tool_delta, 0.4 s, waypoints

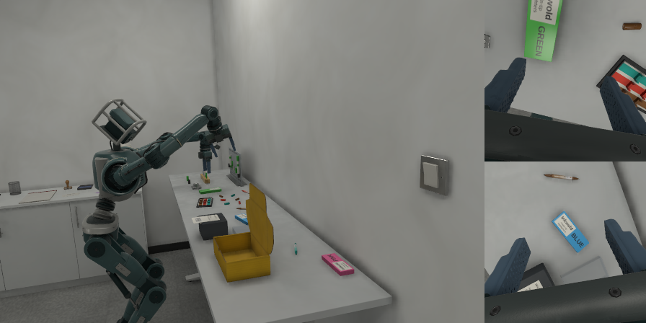R -96 273 1741, 26 89 37, 96 -29 3, 80. L -238 462 2237, 0 100 0, 35 0 -94, 80. Base. Camera 615, -1 18 98, 100 5 0

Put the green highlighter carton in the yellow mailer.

R501500500499500500500 L522464561500500498500
